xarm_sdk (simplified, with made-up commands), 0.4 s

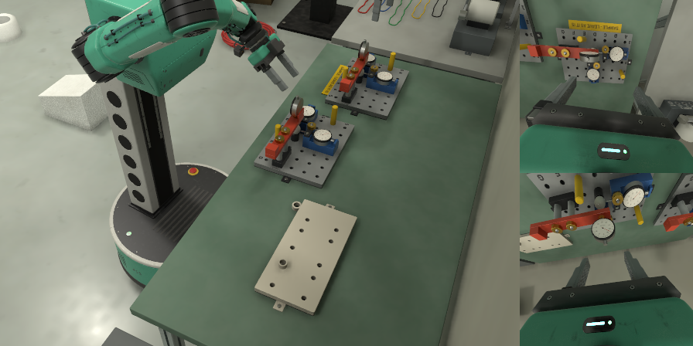R 459 59 229, 70 8 -71, -11 99 0, 66. L 551 502 272, 0 0 -100, 0 100 0, 110. Base. Camera 1019 -975 1028, -38 60 -71, 85 53 0
right.set_servo_cartesian([459.4, 58.7, 229.2, -180.0, 45.1, -173.8])
right.set_gripper_position(511)
left.set_servo_cartesian([551.3, 502.3, 272.2, -180.0, -0.1, -179.9])
left.set_gripper_position(850)
base.move(0.0, 0.0, 0.0)

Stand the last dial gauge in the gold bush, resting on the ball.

right.set_servo_cartesian([458.8, 59.1, 275.1, -179.9, 45.1, -173.8])
left.set_servo_cartesian([551.2, 502.2, 272.4, -180.0, -0.1, -179.9])
base.move(0.2, 0.1, 0.0)
